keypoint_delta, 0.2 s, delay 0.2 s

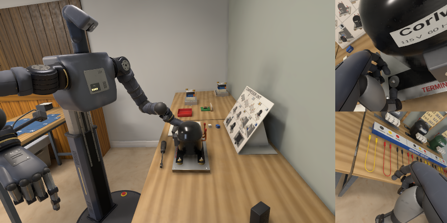R -319 307 340, 0 100 0, 88 0 -48, 55, tips 15 -1 124, 15 94 125, 6 43 74, -10 40 66, -21 39 59. L 41 498 950, 0 100 0, -99 0 -10, 17, tips 17 -24 107, 17 -70 108, 6 -44 73, -10 -39 63, -21 -39 57. Base. Camera 538, -3 32 95, 100 8 0

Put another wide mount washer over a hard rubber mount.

R500500500t500500500i499501500m500500500r500500500l500500500 L500487500496501499504501500t500500500i500500500m500500500r500500502l500500502 B500500500
